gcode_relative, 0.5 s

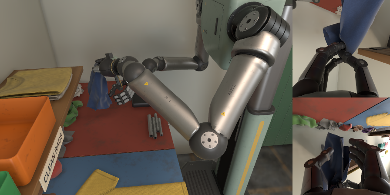R 541 -32 970, 75 55 -37, -59 81 -1, 41, tips 0 -30 145, 23 28 147, 0 28 147, -23 28 147. L 588 -18 1133, 54 -78 -31, 82 57 -1, 0, tips 0 2 143, 23 2 143, 0 -13 148, -23 2 143. Base. Camera 444 830 1511, -5 -84 -54, -100 7 -3

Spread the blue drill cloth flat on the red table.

T1 G91 G1 X16.5 Y12.4 Z-8.4 A0.0 B0.0 C0.0 S25.9
T1 M100 (thumb) 0.0 5.7 -1.3
T1 M100 (index) 0.0 -4.6 -0.7
T1 M100 (middle) 0.0 -4.5 -0.7
T1 M100 (ring) 0.0 -4.7 -0.7
